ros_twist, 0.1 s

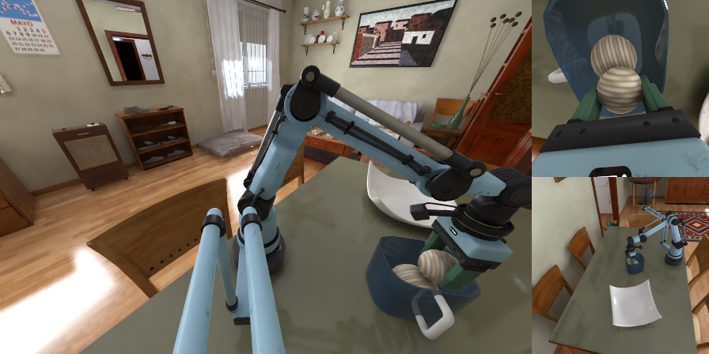R 396 -137 865, 0 1 -100, 24 97 0, 64. Camera 4 -350 1235, 4 86 -52, 100 -5 0

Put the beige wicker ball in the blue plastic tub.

twist: {linear: {x: 0.002, y: -0.002, z: -0.051}, angular: {x: 0.00, y: 0.00, z: 0.00}}
gripper: {position: 0.054}
